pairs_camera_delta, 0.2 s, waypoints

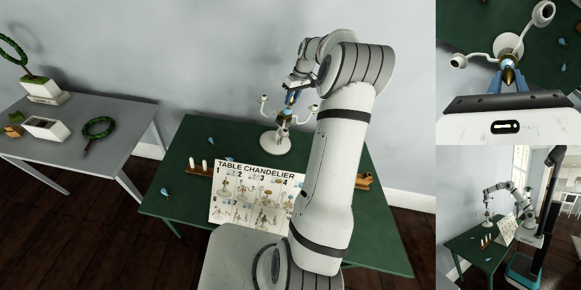R 327 -197 809, 0 61 79, -94 28 -21, 27. Base. Head 13 52. Camera 1570, 0 -62 -78

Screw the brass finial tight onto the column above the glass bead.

position x=+2 y=+2 z=+3 rotation rx=+0.0 ry=+0.0 rz=-0.1 grip=-5 | base forward=+0 left=+0 turn_left=+0.0
